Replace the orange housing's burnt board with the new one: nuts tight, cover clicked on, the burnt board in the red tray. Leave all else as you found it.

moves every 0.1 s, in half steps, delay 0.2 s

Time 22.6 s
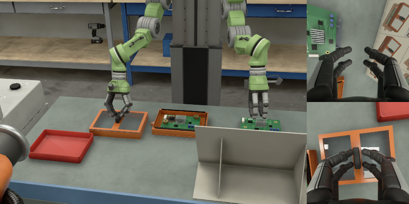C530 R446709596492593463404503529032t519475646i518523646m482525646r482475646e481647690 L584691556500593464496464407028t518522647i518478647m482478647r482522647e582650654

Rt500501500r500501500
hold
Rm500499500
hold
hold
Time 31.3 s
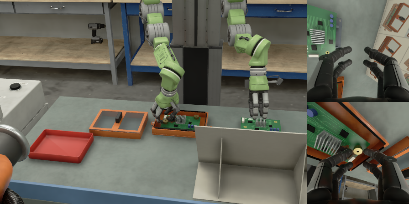C530 R495712593489595529406500466026t519479646i518521646m482521646r482479646e492640651 L584691556500593464496464407028t518522647i518478647m482478647r482522647e582648654

R508500505502572499500
R506504506506570498500e485490491 Le501498497
R505506504508566497500e484492489
R502506503506542498500e490492492 Le500506496
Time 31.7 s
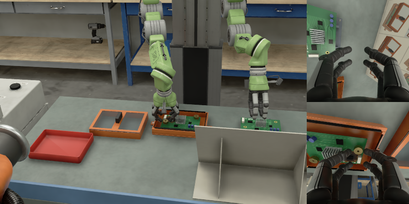C530 R498713594508594532403500524027t519478646i518521646m482521646r482479646e488637649 L584691556500593464496464407028t518522647i518478647m482478647r482522647e582648654

R501508502t500502500i500498500m500498500r500502500
Rt500504500i500496500m500496500r500504500
Ri500496500
Rt500504500i500501500m500496500r500504500
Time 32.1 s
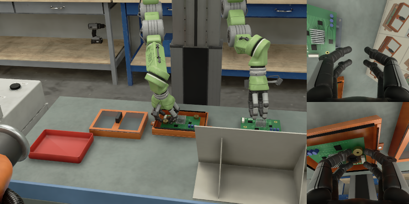C530 R498714594513594532407500536024t519480646i518520646m482520646r482480646e487636648 L584691556500593464496464407028t518522647i518478647m482478647r482522647e582649654

Rt500504500i500501500m500496500r500504500
Rt500505498i500491497m500493497r500507497
Ri500489497m500493497r500508497
Rt500507498i500485496m500491497r500509497
